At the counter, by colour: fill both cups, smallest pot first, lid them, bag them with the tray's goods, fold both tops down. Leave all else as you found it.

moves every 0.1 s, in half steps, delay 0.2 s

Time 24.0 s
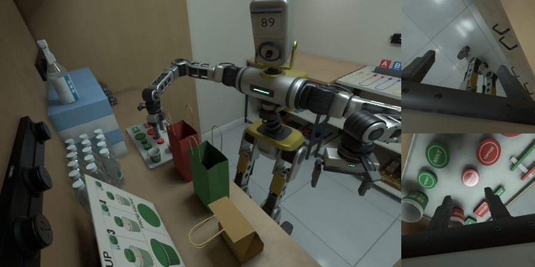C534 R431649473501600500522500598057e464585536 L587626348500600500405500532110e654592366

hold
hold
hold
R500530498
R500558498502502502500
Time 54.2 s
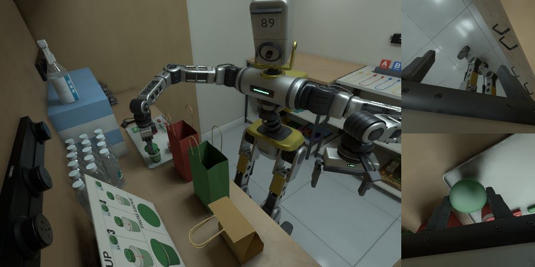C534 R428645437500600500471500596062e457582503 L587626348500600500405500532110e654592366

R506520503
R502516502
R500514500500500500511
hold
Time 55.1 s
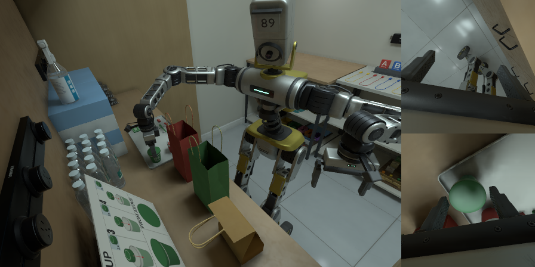C534 R430651438500600500471500596073e456584504 L587626348500600500405500532110e654592366

R502480500500500500462
R502484498
hold
R500498500
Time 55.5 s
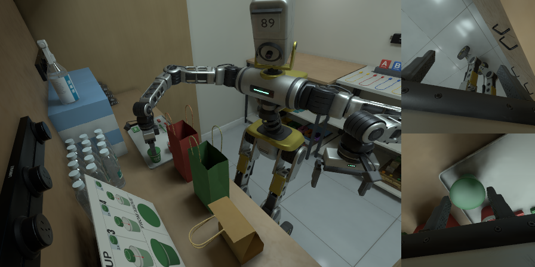C534 R430649438500600500471500596035e456583504 L587626348500600500405500532110e654592366

R500502502
R500512500
R500522500e499502494
R500526500
R500534500
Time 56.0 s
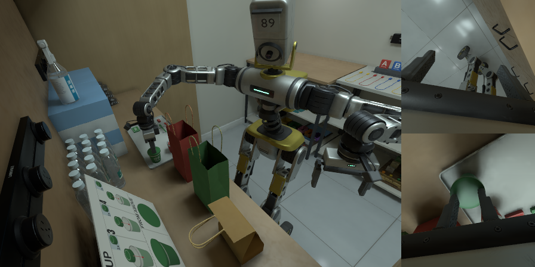C534 R430650438500600500471500596035e456583504 L587626348500600500405500532110e654592366

R500534502
hold
hold
hold
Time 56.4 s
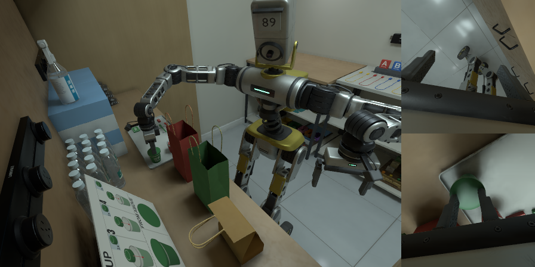C534 R430650437499600499471500596035e456583504 L588626349499600500405500532110e654592366

R497506508
R494484521502500498513
R484482556
R477488585498500500523
R474498603
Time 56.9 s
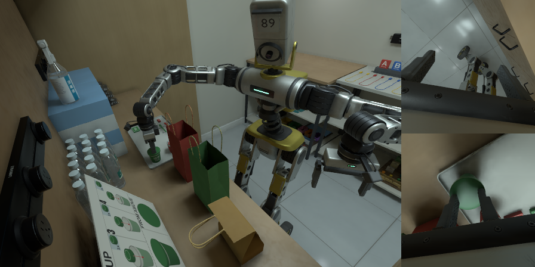C534 R429649440500600501471499596048e457582508 L587627348500600500405500532110e654592366

R473502603500500500512
R473502603
R473502603500500500507e523504571
R473502603
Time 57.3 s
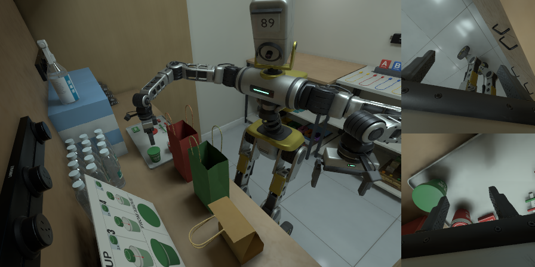C534 R423648462500600500471500596071e460584526 L587626348500600500405500532110e654592366

R473502601
R473502601
R473502599502500500500
R478502583
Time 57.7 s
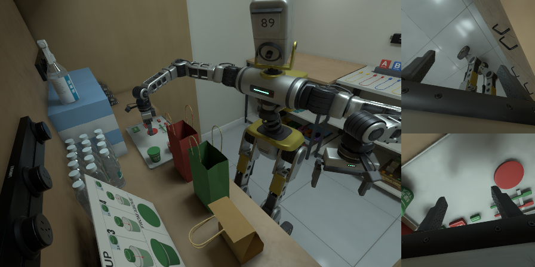C534 R417648487500600499471500596078e465586540 L587626348500600500405500532110e654592366

R483502562
R492502533
hold
R500500500
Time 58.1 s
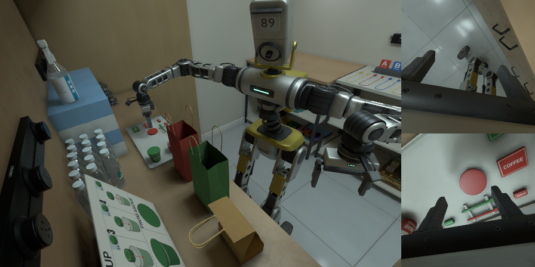C534 R413649500500600500471500596078e469588546 L587626348500600500405500532110e654592366

hold
R500504500
R500522500
R500542498
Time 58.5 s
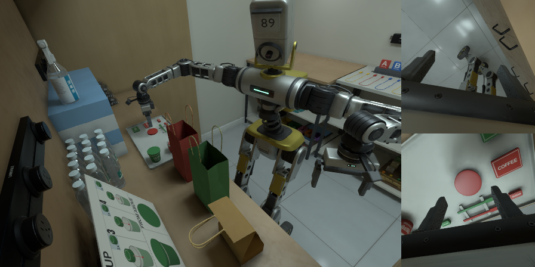C534 R413649500500600500471500596078e469588546 L587626348500600500405500532110e654592366

R500554498
R502556500
R502552502
R500542500
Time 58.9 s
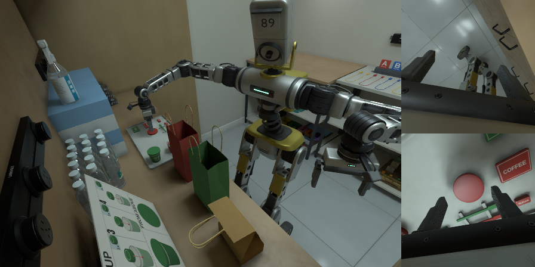C534 R413659500500600500471500596078e468590545 L587626348500600500405500532110e654592366

R500524500
R500508500
hold
R500500500500500500479
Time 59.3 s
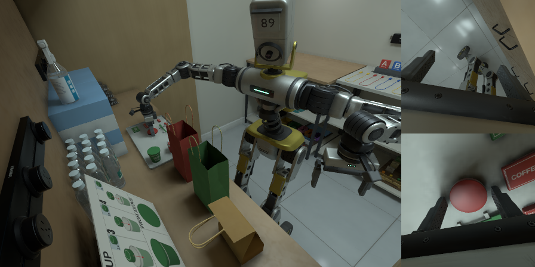C534 R413665500500600500471500596078e467591544 L587626348500600500405500532110e654592366

hold
hold
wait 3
R500468500
R503434496
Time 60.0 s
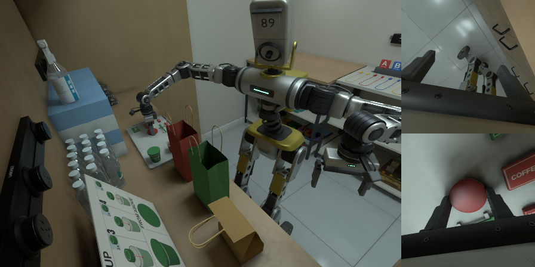C534 R413665500500600500471500596062e467591544 L587626348500600500405500532110e654592366

R513414482e505480505
R526418464
R545444439
R558472423500500498500
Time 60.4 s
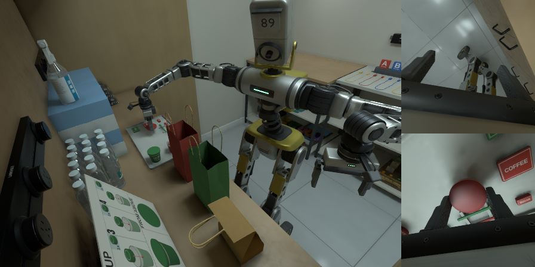C534 R416649496499600500471500596062e469588546 L587626348500600500405500532110e654592366

R563490413
R566498412
R566500412e480484462
R564500411e479480456
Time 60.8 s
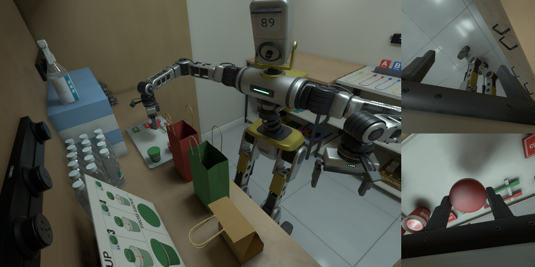C534 R427646481500600501471499596062e466586541 L587626348500600500405500532110e654592366

R564498411
R563500415
R553498428
R540500446
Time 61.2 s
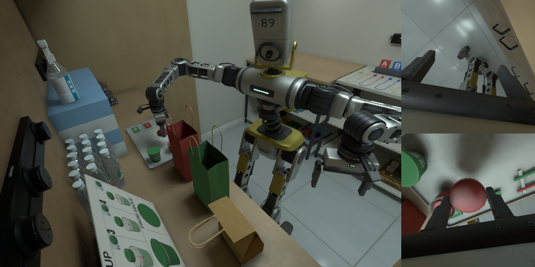C534 R441645462500600501471499596062e461582530 L587626348500600500405500532110e654592366

R523500469
hold
R500500500
hold
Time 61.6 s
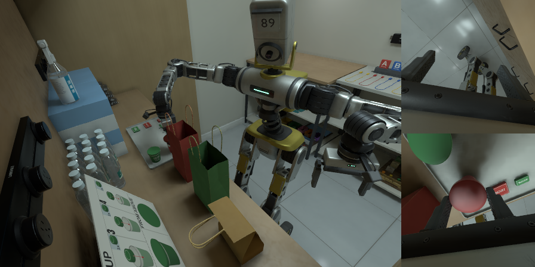C534 R449645453500600500471500596062e459581524 L587626348500600500405500532110e654592366

hold
R506510503
R509520506
R509522506
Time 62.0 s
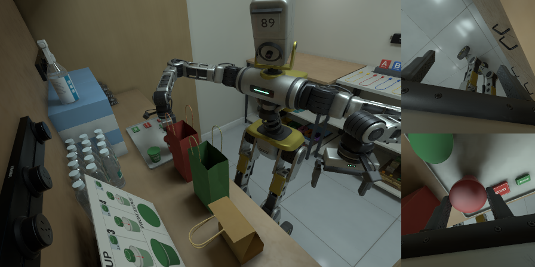C534 R449646453500600500471500596062e459582524 L587626348500600500405500532110e654592366

R506518503
R502516502
R500514500500500500511
R500508500
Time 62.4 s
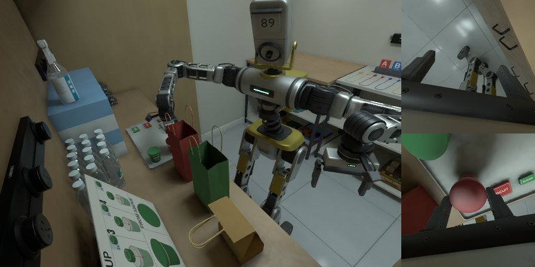C534 R450650454500600500471500596062e459583524 L587626348500600500405500532110e654592366

hold
hold
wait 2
R500488500
R500480500500500500462
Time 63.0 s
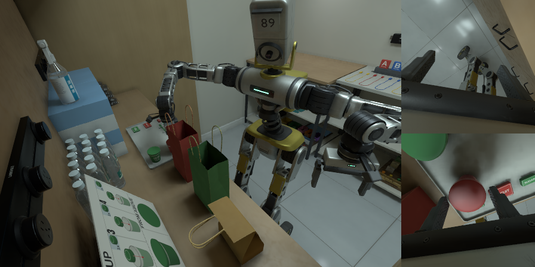C534 R450651454500600500471500596073e459584524 L587626348500600500405500532110e654592366

R500484498
hold
R500500500
hold
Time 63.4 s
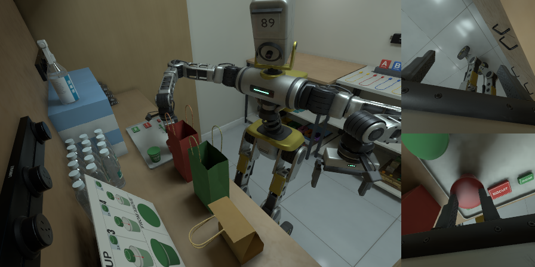C534 R450648454500600500471500596035e459583524 L587626348500600500405500532110e654592366

R500510500
R500522500e499500496
R500528500
R502530502
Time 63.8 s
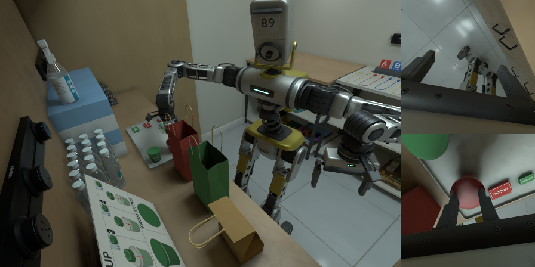C534 R450650454500600500471500596035e459583524 L587626348500600500405500532110e654592366

R502532502
hold
R500532502
hold
R502528502500500498503
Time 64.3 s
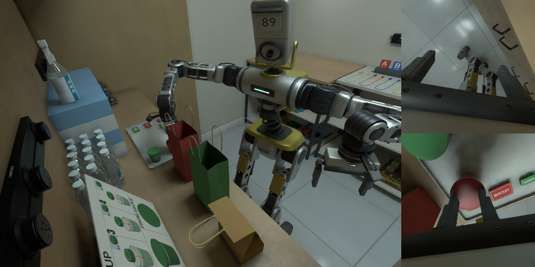C534 R450650453499600500471500596035e459583524 L588626349499600500405500532110e654592366

R502510502
R501490504500496498536
R503484505500482498500
R506480503500470500511
R506484503500468500500
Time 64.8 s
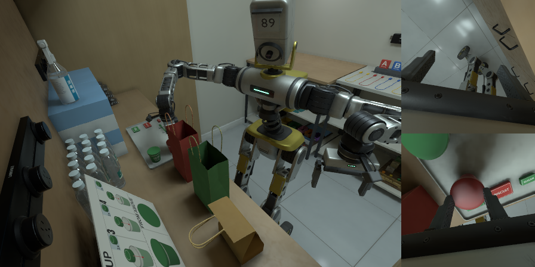C534 R450649454500600500469500595071e459583525 L587626348500600500405500532110e654592366

R504488501500470500500
R504494501500480500500
hold
hold
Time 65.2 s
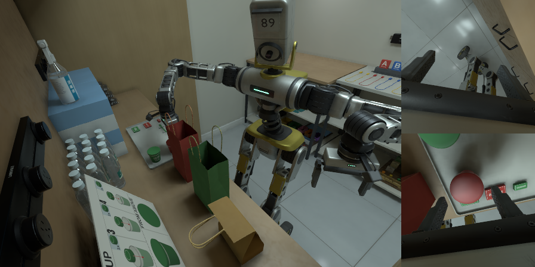C534 R452646454500600500448500586078e460582526 L587626348500600500405500532110e654592366

hold
R498514500
R498528500500502500500
R500534500
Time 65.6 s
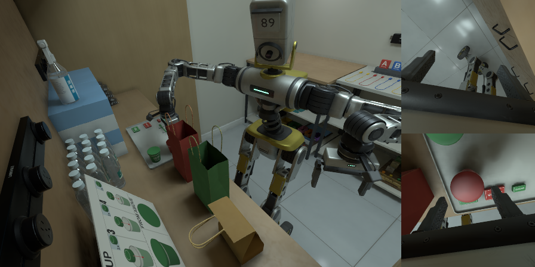C534 R452647454500600500447500585078e460582526 L587626348500600500405500532110e654592366

R500528500
R500516500
R500506500
hold
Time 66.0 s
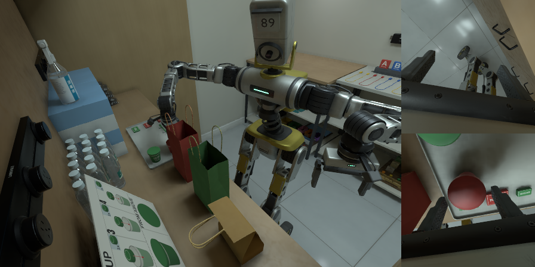C534 R452652454500600500448500585078e459584525 L587626348500600500405500532110e654592366

R500500500500500500479
R500500500
hold
hold
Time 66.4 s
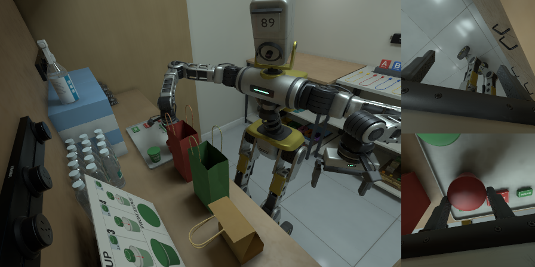C534 R452653454500600500448500585062e459584525 L587626348500600500405500532110e654592366

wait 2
R500476500e502486500
R500454500e504478503
R500444498
R500452500
R500470500
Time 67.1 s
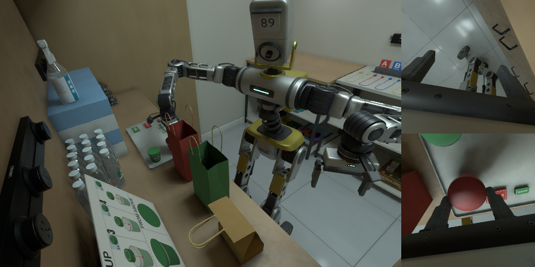C534 R452646454500600500448500585062e460581526 L587626348500600500405500532110e654592366

hold
hold
hold
R501472496
